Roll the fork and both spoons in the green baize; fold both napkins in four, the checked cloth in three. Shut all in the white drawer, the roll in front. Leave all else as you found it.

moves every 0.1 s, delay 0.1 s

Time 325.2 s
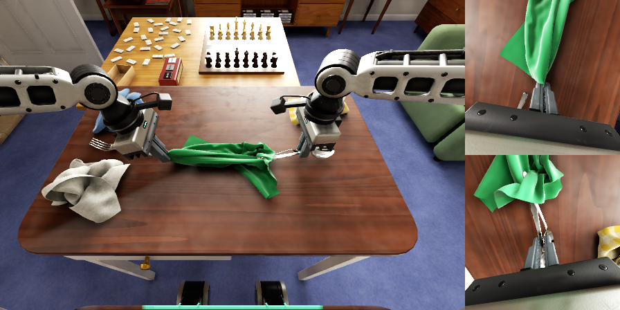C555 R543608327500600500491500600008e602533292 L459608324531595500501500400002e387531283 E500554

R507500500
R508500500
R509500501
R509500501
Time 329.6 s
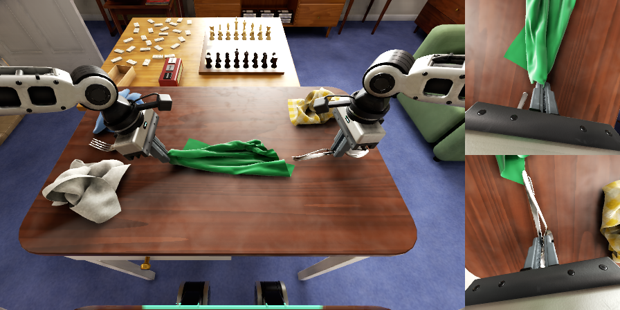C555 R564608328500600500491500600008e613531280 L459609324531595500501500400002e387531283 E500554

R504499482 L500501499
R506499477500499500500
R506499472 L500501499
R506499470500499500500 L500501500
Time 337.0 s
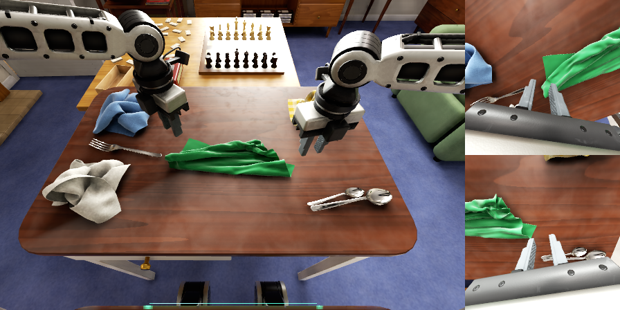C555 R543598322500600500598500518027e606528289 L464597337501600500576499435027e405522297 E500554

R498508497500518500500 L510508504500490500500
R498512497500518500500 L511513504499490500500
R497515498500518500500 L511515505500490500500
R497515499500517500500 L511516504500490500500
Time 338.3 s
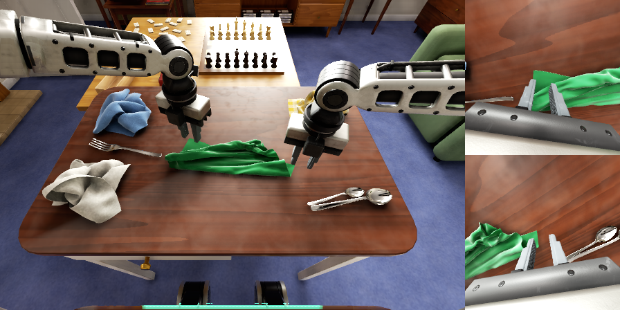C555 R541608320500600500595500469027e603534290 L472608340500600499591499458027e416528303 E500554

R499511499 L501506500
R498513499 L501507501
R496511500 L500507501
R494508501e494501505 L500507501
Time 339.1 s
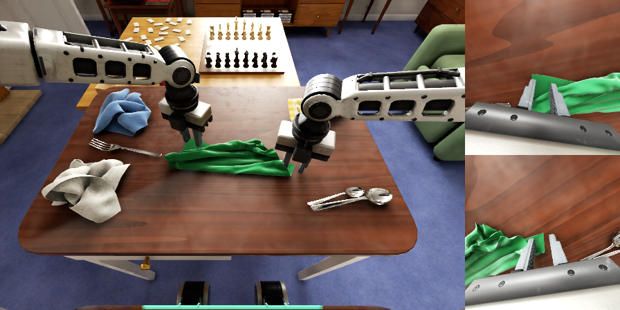C554 R536614321500600500595500469027e599537294 L472613340500600499591499458027e417530303 E500554

R494502502 L500504500
R496502501 L500505500
R499503500 L500505500
R500502500 L500503500
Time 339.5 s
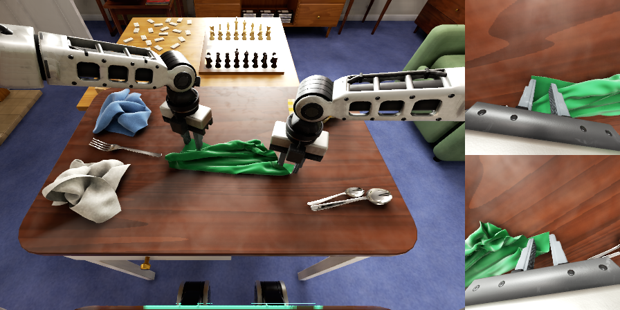C554 R534615321500600500595500469027e597538295 L472615341500600499591499458027e418531304 E500554

hold
hold
R500502500500500500497 L500502500500500500497
hold
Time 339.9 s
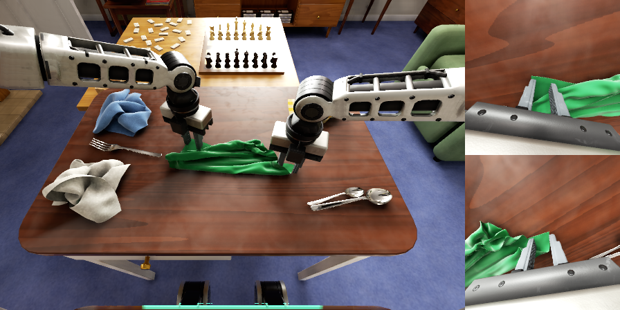C554 R534615322500600500595500469024e597538295 L472615341500600500591500458024e418531304 E500554

R500502500500500500497 L500502500500500500497
hold
R501502500499500500497 L500502500500500500497
hold
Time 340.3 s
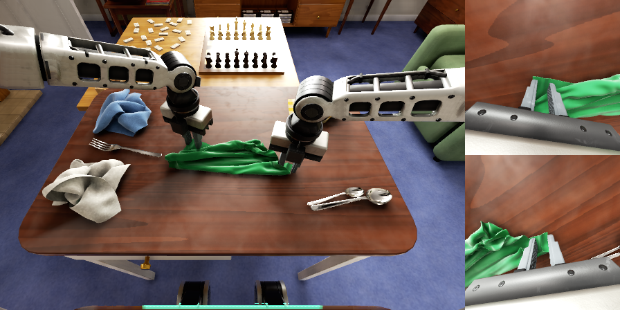C554 R534615322500600500595500469019e597538295 L473615341500600500591500458018e418531304 E500554

R501502499500500500497 L499502499500500500497
hold
R501502499500500499497 L499502500499500500497
hold
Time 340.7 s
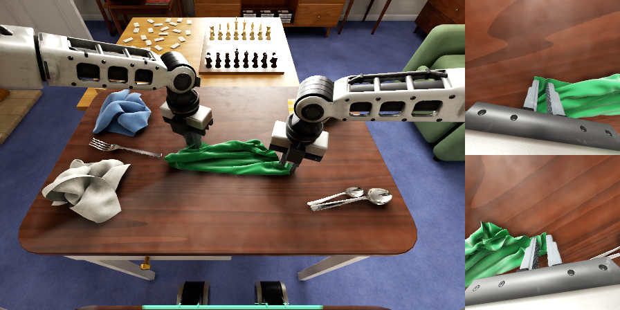C554 R534615322500600501595501470013e597538295 L473615341501600500591499458013e417531304 E500554

R501502500499500500497 L499502500500500501497
hold
R501502499499500500497 L499502500500500500497
hold
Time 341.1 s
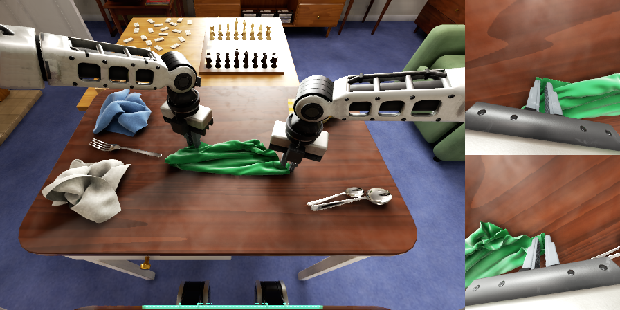C554 R534615322499600500595501470006e597538295 L473615341501600500591499458005e418531304 E500554

R502502499500500499497 L498502500500500501497
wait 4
L497502500500500501507
hold
hold
hold
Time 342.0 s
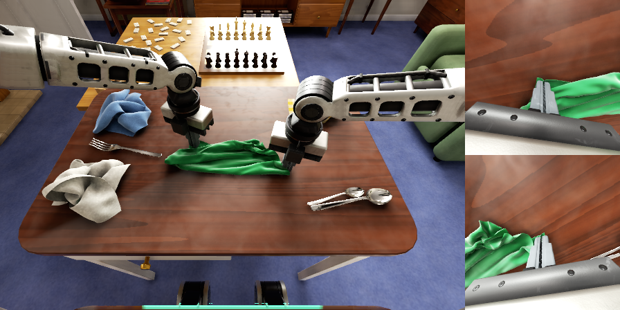C554 R533615322499600501595501470002e597538295 L473615340501600500591499458002e418531304 E500554

hold
R502500500 L498500500
R501497500 L499498500
R499492501 L501492500
R497486501 L502486500500499500500
R496480505501499499500 L502480501501498500500
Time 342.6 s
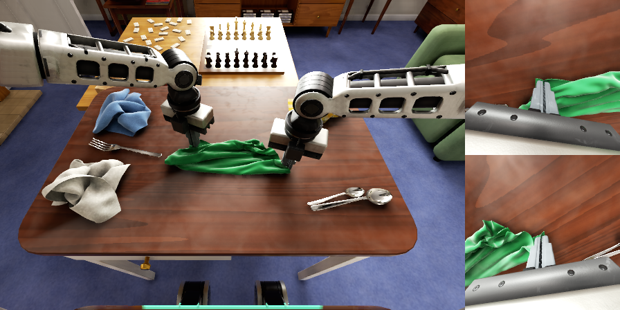C555 R533613322500600500595500469002e597537295 L474613340500600500591500458002e418531304 E500554

R496475509502497500500 L501475503502496500500
R497469514504495500500 L499468506504494499500e494479497
R497464518505495499500 L498464507505492499500
R497461520506494499500e497478503 L496461508506491499500e496488498
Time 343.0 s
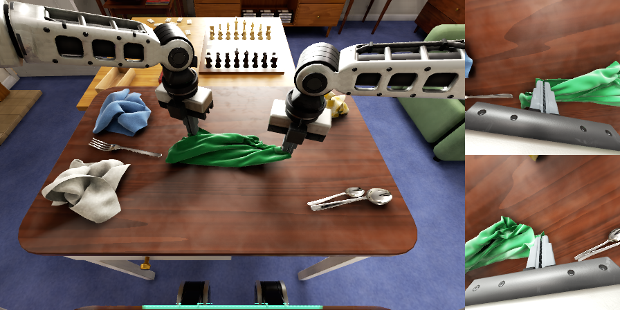C555 R532601326500600505597501474002e596532296 L473601342501600505593501465002e416524303 E500554

R497461521506494499500 L495461508506490500500e492481494
R498460522507494499500 L495461509506491499500e493475493
R498460522507494500500 L496460510507491499500e495476493
R498461523507494499500 L496461511507492499500e495481493
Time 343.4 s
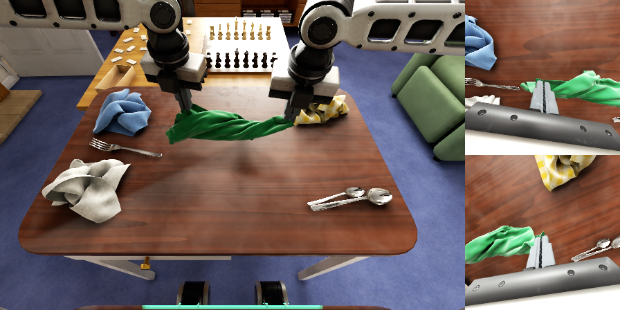C554 R530584336501599515599502483002e595523297 L472584346501599514598502478002e412515300 E500554

R497461524508494499500 L496461513508493499500e496482493
R498462525509495499500 L497462515508493498500e498483494
R499463526509496499500 L497463516509494498500
R498463527509496498500 L497462517509494499500
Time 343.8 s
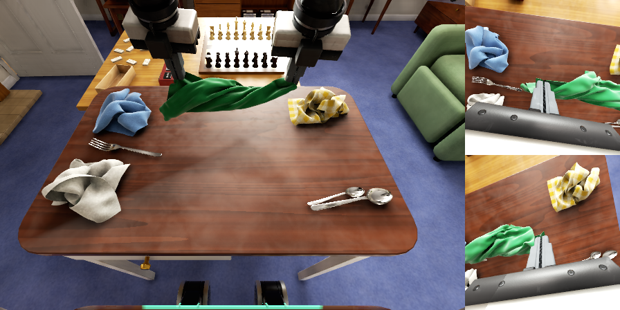C554 R529567346500596526600502492002e593516297 L470567352501597526599502489002e411507297 E500554

R498462526509495498500 L497462517509494499500
R498464524508496499500 L498465515508495498500
R499469522507496499500 L498469513507496498500
R499477517506497499500 L498477510505497499500
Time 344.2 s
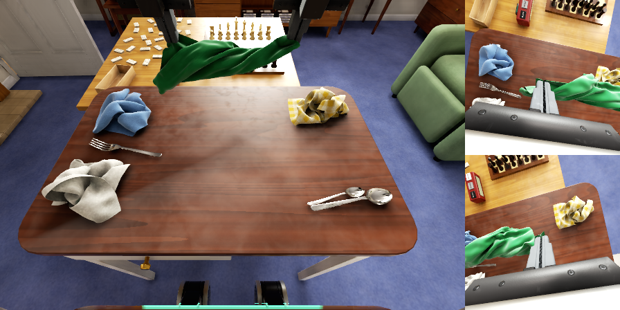C554 R528551357500593538600501498002e589510298 L469551358501593538600500497002e410502295 E500554

R499486510 L499485507504498500500
R500493504502499500500 Le501494498
R500498501 L500499501
hold
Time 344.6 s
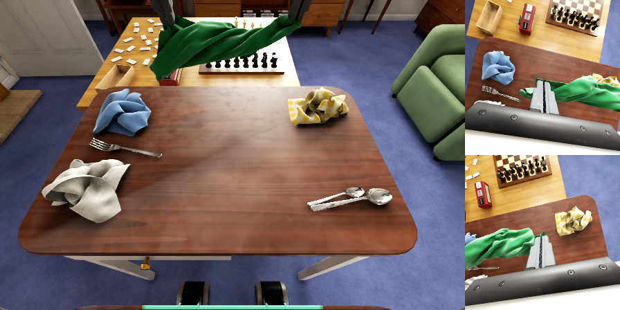C554 R528546361500591542600500501002e587508298 L469546361500591542600500500002e411499294 E500554

hold
hold
hold
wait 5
R499504498500500502500 L501495497500500499500
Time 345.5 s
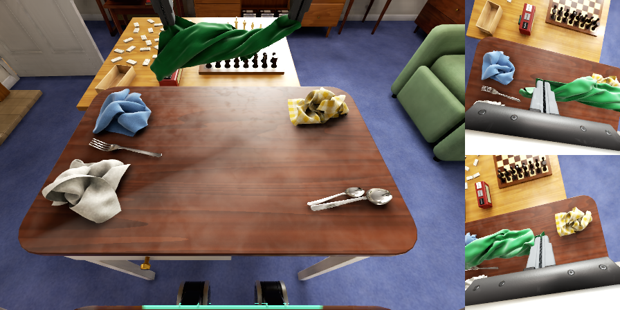C555 R528546361500591542600500501002e587508298 L469546361500591542600500500002e411499294 E500554

R497508495500499504500 L503490494501500498500
R495515490500498507500 L506482489502500497500
R494521486500498510500 L508476484502500497500
R492525483500498512500e521516491 L511471481502501496500
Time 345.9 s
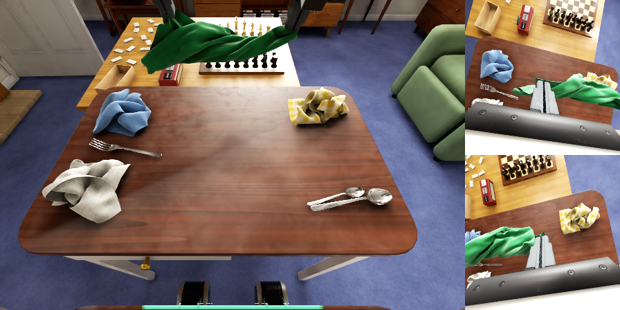C555 R527551358492590542600508503002e591510297 L470540357503590544600497500002e410497293 E500554

R490525482500497514500 L512469480502501496500
R486524482500496515500 L513471480502501496500
R483521483500496515500 L515474480502501496500
R479517483500497515500 L517477482502501496500e503487492
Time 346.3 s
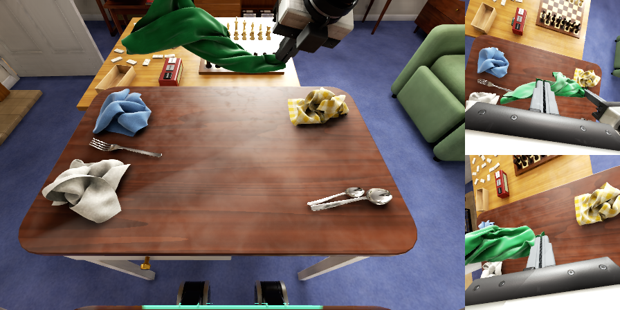C555 R521562349469586541595531508002e601521292 L477526347510588547599490498002e409491288 E500554

R477515483500497516500 L518479482502501496500
R478514485501496515500 L517480483501501496500
R480512487501497513500 L515483485501501496500
R485508490500498510500 L511488489
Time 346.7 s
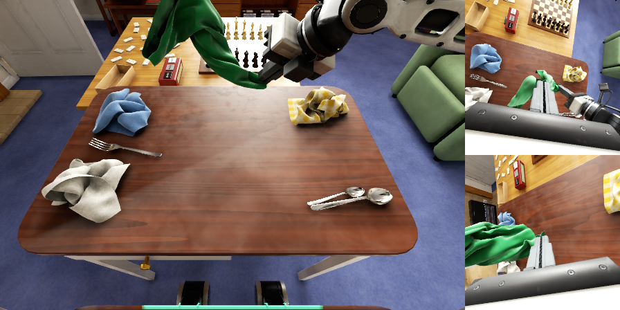C554 R512567343451577540587548512002e604527290 L483518341515586549599485496002e410487286 E500554

R491505493500498506500 L507492493501500499500
R496502497500499503500
L501499499500500499500
hold
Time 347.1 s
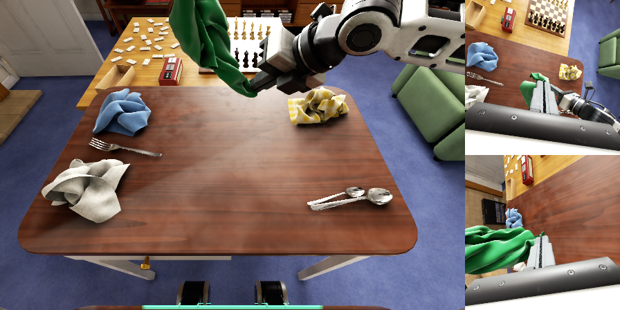C555 R509569341444573539582555513002e605531289 L486515338517585549598483496002e411485285 E500554

hold
hold
E500496
E500478
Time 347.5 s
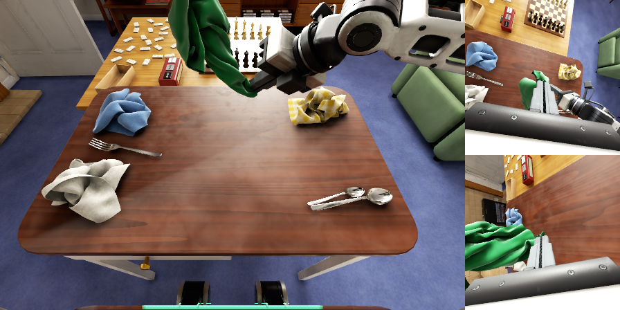C554 R509569341444573539582555513002e605531289 L486515338517585549598483496002e411485285 E500554

E500452
E500434
E500437
E500458
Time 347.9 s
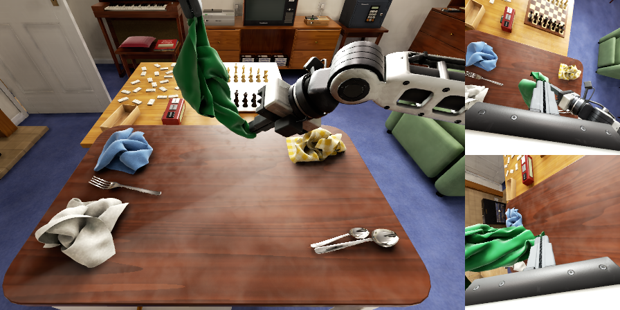C543 R509573339444573539582555513002e605534287 L486519336517585549598483496002e411489283 E500543

hold
hold
hold
hold
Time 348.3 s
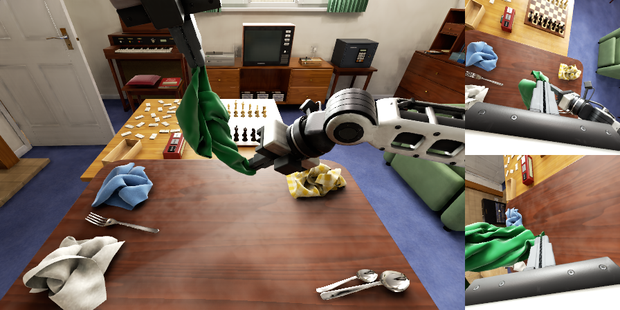C537 R509575338444573539582555513002e605537286 L486522335517585549598483496002e411492282 E500537

hold
hold
hold
hold
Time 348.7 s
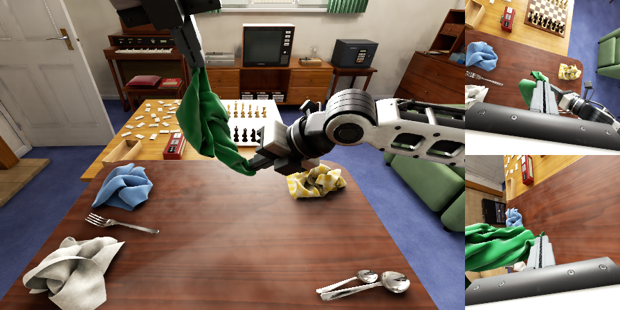C537 R509575338444573539582555513002e605537286 L486522335517585549598483496002e411492282 E500537

hold
hold
hold
hold
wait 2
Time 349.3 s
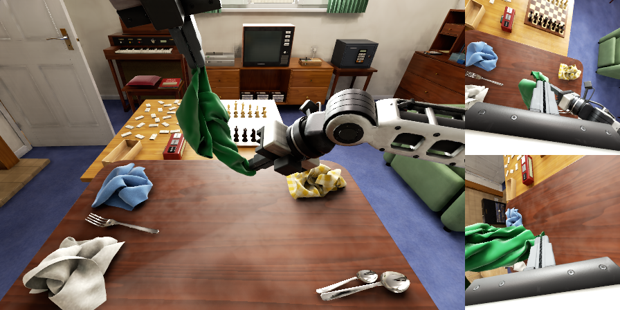C537 R509575338444573539582555513002e605537286 L486522335517585549598483496002e411492282 E500537

hold
R500501500500500500538
hold
R500500500
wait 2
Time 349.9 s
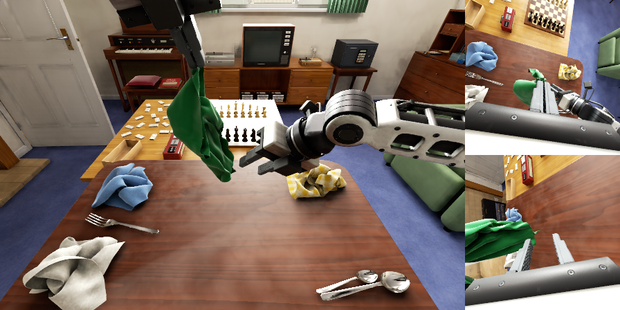C537 R509575338444573539582555513040e605537286 L486522335517585549598483496002e411492282 E500537

hold
hold
hold
R504500499500500502500e504497496
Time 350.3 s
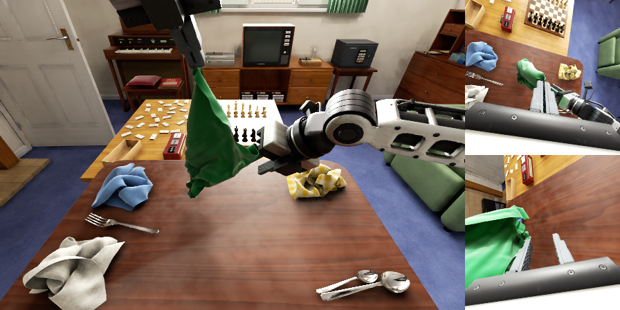C537 R509575338444573539582555513040e605537286 L486522335517585549598483496002e411492282 E500537

R510499497500499503500
R517498495501498504500 L500500500
R522499493502496506500
R521501493503492506500
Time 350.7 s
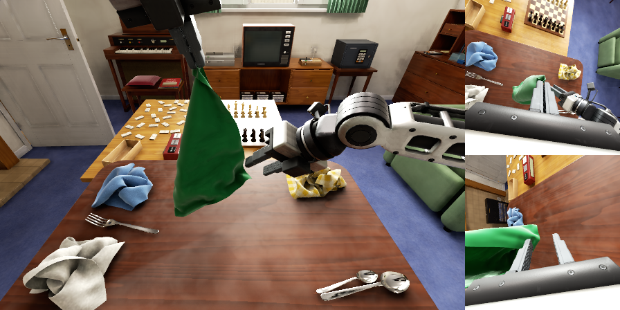C537 R513575336441571539580558515040e609537282 L486522335517585549598483496002e411492282 E500537

R518503494505489505500
R515504495506487504500
R514505494506486503500
R513505494507485503500
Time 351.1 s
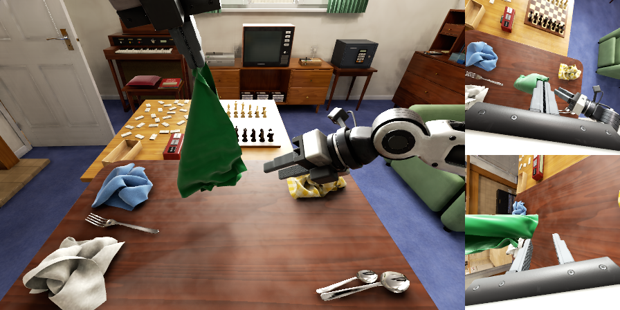C537 R522576333429563533571563532040e618541270 L486522335517585549598483496002e411492282 E500537

R512506495507485503500
R511505495507487503500
R510504495507488503500
R508503497505491502500
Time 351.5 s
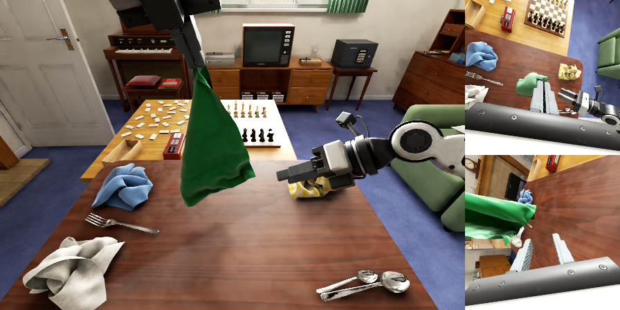C537 R527578331421556523559562552040e620545265 L486522335517585549598483496002e411492282 E500537

R505503498503494501500
hold
R500501499500499500500
hold
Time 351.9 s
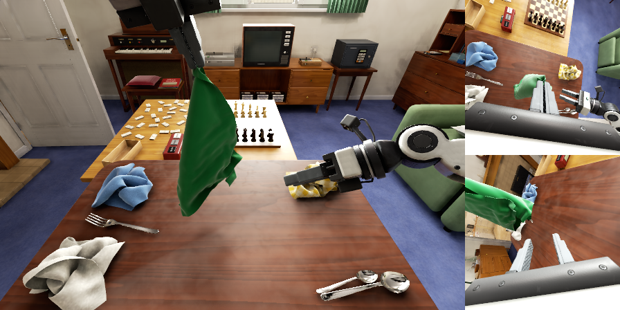C537 R529579330418554520554560559040e620546264 L486522335517585549598483496002e411492282 E500537

hold
hold
hold
hold
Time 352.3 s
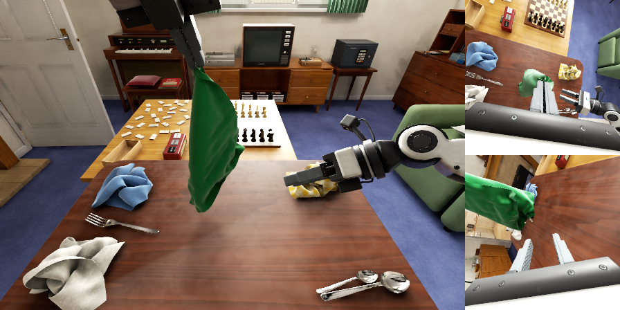C537 R529579330418554519554561559040e620546264 L486522335517585549598483496002e411492282 E500537

hold
hold
hold
hold
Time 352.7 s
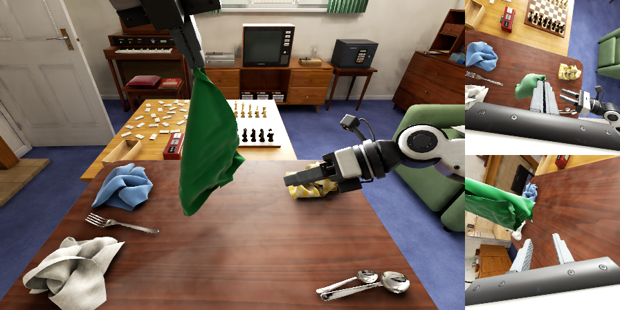C537 R529579330418554519554561559040e620546265 L486522335517585549598483496002e411492282 E500537

hold
hold
hold
hold
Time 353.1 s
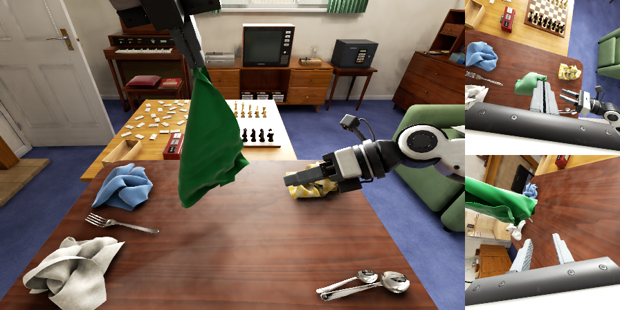C537 R529579330418554519554561559040e620546265 L486522335517585549598483496002e411492282 E500537

hold
hold
hold
hold
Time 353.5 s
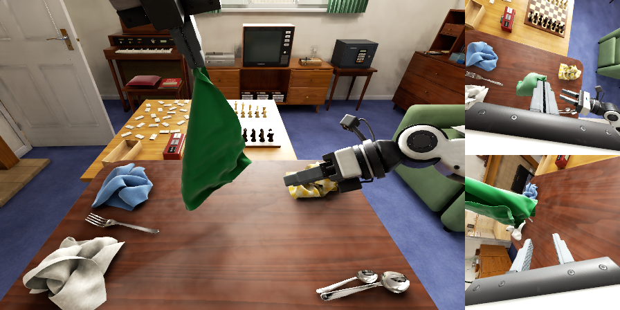C537 R529579330418554519554561559040e620546265 L486522335517585549598483496002e411492282 E500537

hold
hold
hold
hold
